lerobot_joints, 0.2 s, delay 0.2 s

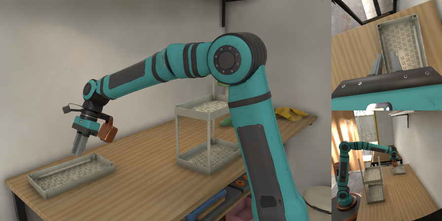R joints 3 11 98 30 68 91, 781 60 120, 12 46 -88, 96 -26 -1, 24. Base. Camera -16 685 518, 53 -81 -26, -84 -54 -4
{"j1.pos": 3.5, "j2.pos": 11.1, "j3.pos": 97.8, "j4.pos": 30.0, "j5.pos": 68.1, "j6.pos": 91.2, "grip.pos": 21, "forward.pos": 0.0, "left.pos": 0.0, "turn_left.pos": 0.0}

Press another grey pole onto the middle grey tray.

{"j1.pos": 3.1, "j2.pos": 11.8, "j3.pos": 98.1, "j4.pos": 34.1, "j5.pos": 66.8, "j6.pos": 89.3, "grip.pos": 21, "forward.pos": -0.1, "left.pos": -0.2, "turn_left.pos": 0.0}
